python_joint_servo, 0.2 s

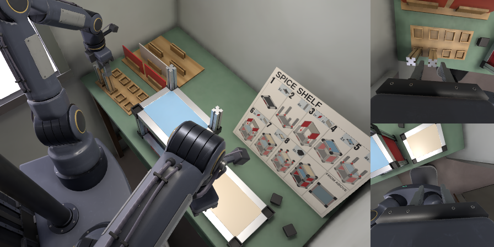R joints -55 -6 -23 103 -19 93 33, 303 -171 1145, 0 0 -100, 1 -100 0, 42. L joints 72 4 20 115 -18 46 -22, 237 488 915, 0 0 -100, 34 -94 0, 42. Torso joints 496. Base. Camera 211 -342 1746, 22 49 -85, 92 -40 0
right.servo_j([-0.956, -0.097, -0.401, 1.803, -0.328, 1.617, 0.572])
right.gripper.move(0.042)
left.servo_j([1.259, 0.073, 0.341, 2.012, -0.323, 0.801, -0.376])
left.gripper.move(0.042)
torso.move(0.496)
base.move(0.000, 0.000, 0.000)

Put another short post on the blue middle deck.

left.servo_j([1.250, 0.129, 0.327, 2.032, -0.369, 0.734, -0.333])
